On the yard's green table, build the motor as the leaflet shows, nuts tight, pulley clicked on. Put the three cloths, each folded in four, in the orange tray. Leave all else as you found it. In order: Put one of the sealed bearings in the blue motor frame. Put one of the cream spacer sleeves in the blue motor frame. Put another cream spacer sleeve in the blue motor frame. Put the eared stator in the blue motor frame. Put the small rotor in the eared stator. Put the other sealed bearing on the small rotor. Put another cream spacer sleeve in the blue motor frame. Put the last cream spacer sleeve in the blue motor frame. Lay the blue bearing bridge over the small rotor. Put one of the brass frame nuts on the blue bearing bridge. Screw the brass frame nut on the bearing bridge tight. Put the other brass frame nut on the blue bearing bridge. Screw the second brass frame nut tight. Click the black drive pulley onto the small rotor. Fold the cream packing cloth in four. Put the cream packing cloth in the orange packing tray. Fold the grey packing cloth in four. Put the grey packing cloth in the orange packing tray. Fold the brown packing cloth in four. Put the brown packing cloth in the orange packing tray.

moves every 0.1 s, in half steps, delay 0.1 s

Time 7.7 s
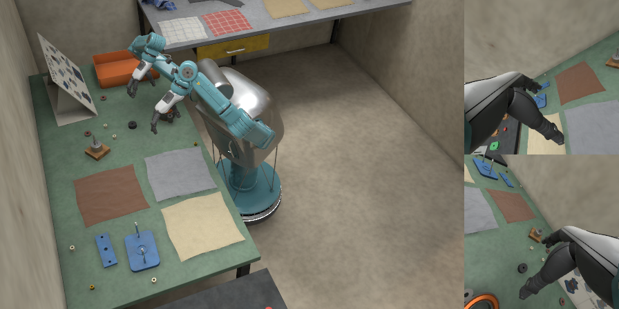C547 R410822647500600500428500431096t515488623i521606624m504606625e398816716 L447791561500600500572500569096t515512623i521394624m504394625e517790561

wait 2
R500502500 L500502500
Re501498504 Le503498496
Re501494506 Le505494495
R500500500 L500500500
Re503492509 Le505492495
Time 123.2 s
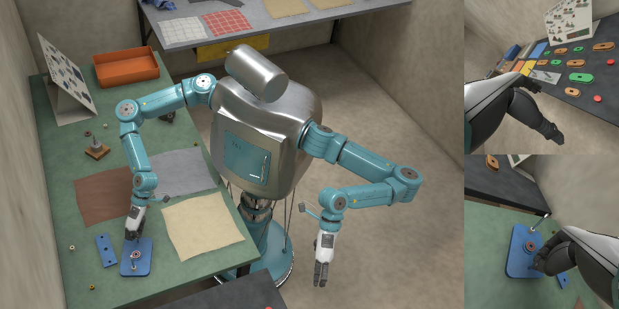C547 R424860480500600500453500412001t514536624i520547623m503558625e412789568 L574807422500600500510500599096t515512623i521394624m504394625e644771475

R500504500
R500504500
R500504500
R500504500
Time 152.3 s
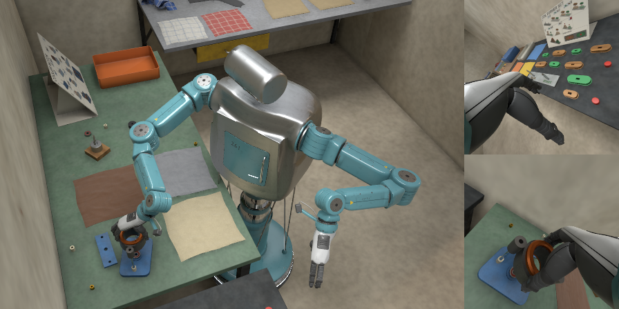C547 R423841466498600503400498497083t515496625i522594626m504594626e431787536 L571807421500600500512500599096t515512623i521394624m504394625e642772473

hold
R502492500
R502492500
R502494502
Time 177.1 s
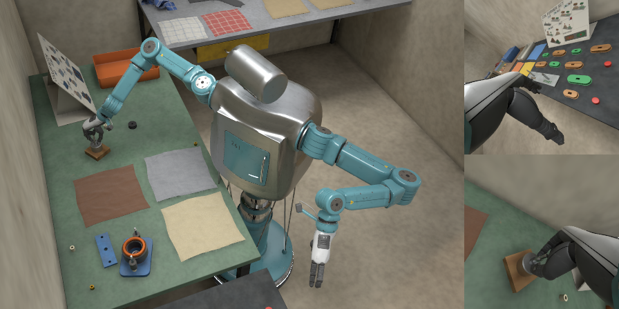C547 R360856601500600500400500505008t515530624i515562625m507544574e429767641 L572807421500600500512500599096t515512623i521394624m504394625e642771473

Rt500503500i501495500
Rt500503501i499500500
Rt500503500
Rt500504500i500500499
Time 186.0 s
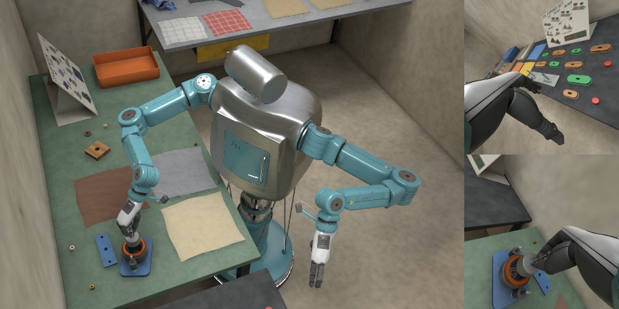C547 R423833467500600500432500426000t515540624i516559625m507545562e417788556 L571807421500600500512500599096t515512623i521394624m504394625e642772473

hold
hold
R500500502
R500504502500500502500
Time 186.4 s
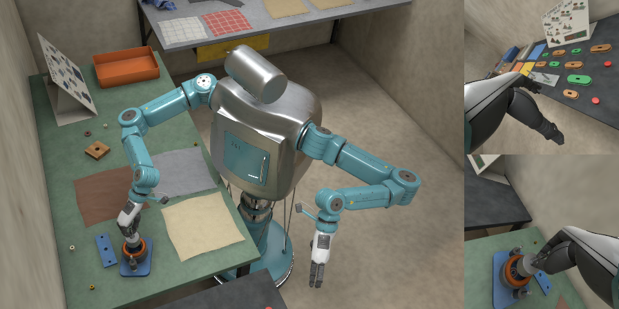C547 R423834467500600500432500426000t515540624i516559625m507545562e417788556 L572807421500600500512500599096t515512623i521394624m504394625e642772473

R500510502
R500514502500500502500
R500516502
R500516500e499502504
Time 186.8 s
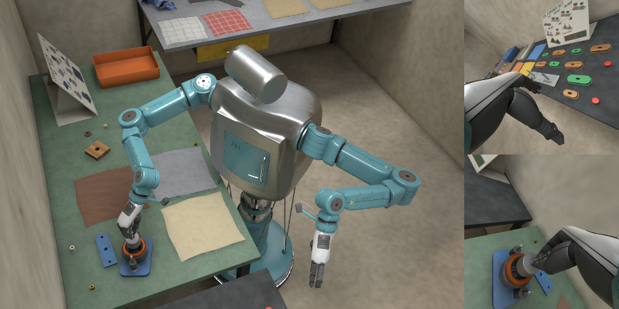C547 R423837468499600500432499426000t515540624i516559625m507545562e418790556 L572807421500600500512500599096t515512623i521394624m504394625e642772473

R502516500498500502500e500502502
R500514500
R500512500500500500500
R500506500
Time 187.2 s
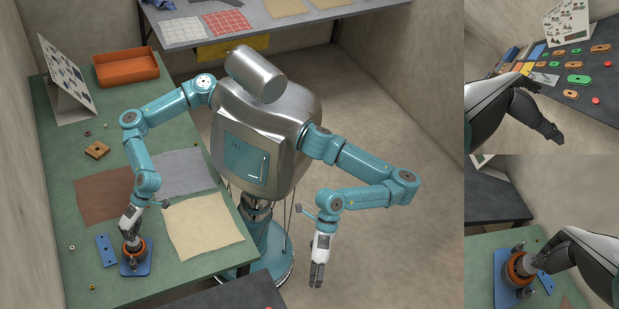C547 R423841467498600499432498427000t515540624i516559625m507545562e418791556 L572807421500600500512500599096t515512623i521394624m504394625e642772473

R502502500
hold
hold
hold
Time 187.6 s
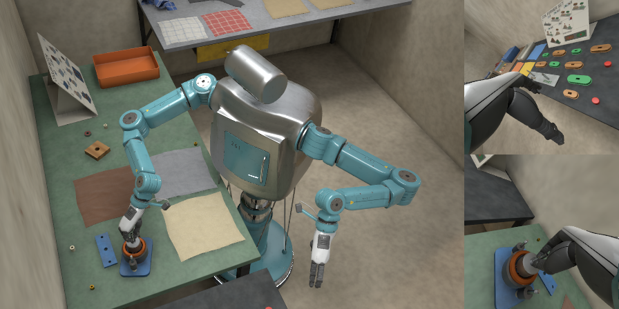C547 R423842467498600499432498426000t515540624i516559625m507545562e418792556 L572807421500600500512500599096t515512623i521394624m504394625e642772473

R500496500
R498498500
R498500500
R500500500
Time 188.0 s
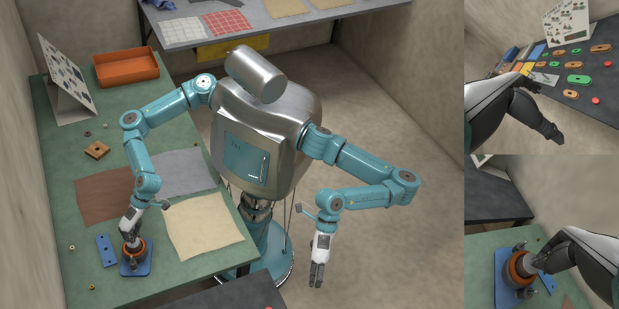C547 R423842467498600499432498426000t515540624i516559625m507545562e418792556 L571807421500600500512500599096t515512623i521394624m504394625e642772473

R500500500
R500500500
R500502500
R500502500
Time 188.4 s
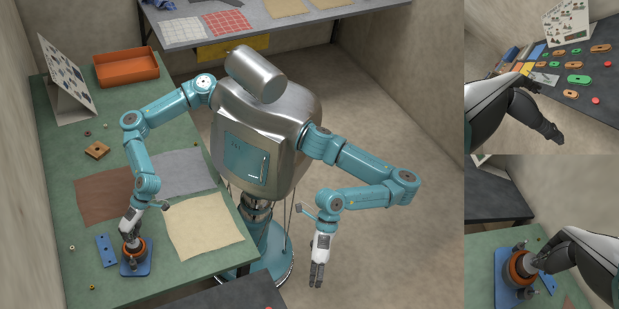C547 R423843467498600499432498426000t515540624i516559625m507545562e418792556 L572807421500600500512500599096t515512623i521394624m504394625e642772473

R500500500
R502500500
R502502500
R500504500
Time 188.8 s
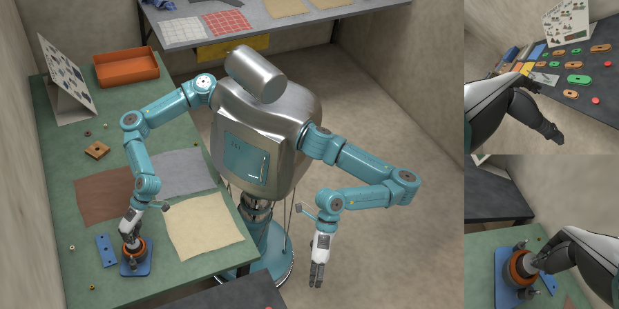C547 R423844467498600499432498426000t515540624i516559625m507545562e418793556 L572807421500600500512500599096t515512623i521394624m504394625e642772473

R500504500
R500504500
R500506500
R500506502
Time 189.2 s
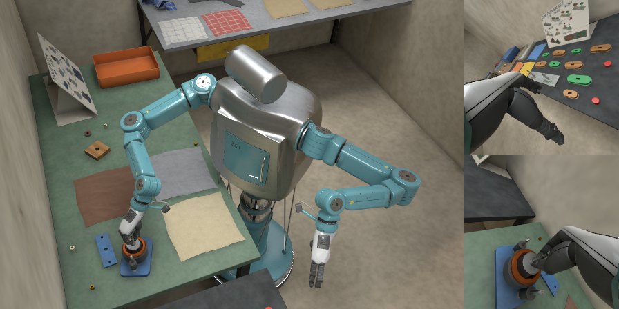C547 R423846467498600499432498426000t515540624i516559625m507545562e418794556 L571807421500600500512500599096t515512623i521394624m504394625e642772473

R502508502
R500508500
R500506500
R500504500
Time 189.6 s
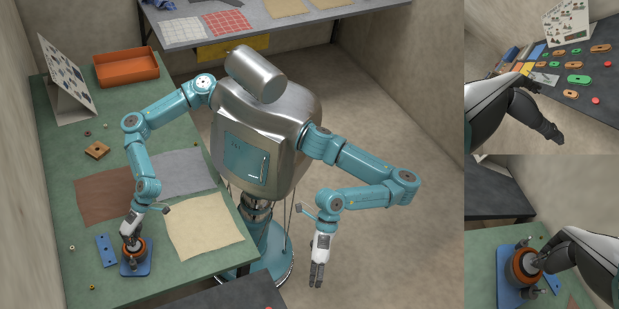C547 R423849467498600499432498426000t515540624i516559625m507545562e419795556 L571807421500600500512500599096t515512623i521394624m504394625e642772473

R502504500
R502504500
R502502500
R500500500
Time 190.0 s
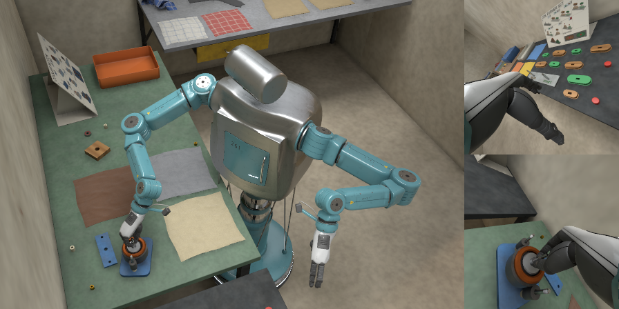C547 R423850467498600499432498426000t515540624i516559625m507545562e419796556 L571807421500600500512500599096t515512623i521394624m504394625e642772473

R500500500
R500500500
R500502500
R500504500
